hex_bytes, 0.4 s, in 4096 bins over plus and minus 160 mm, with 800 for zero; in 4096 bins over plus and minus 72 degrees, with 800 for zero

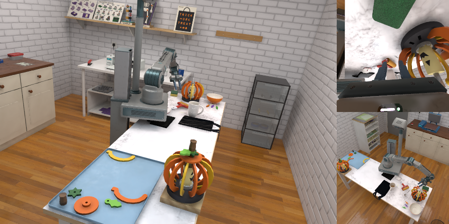R 159 632 2126, 28 77 -57, 92 -5 38, 33. Base. Camera 738, 4 38 92, 99 -11 0

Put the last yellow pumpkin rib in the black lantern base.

5454AF89687A82D7A9B39800800800
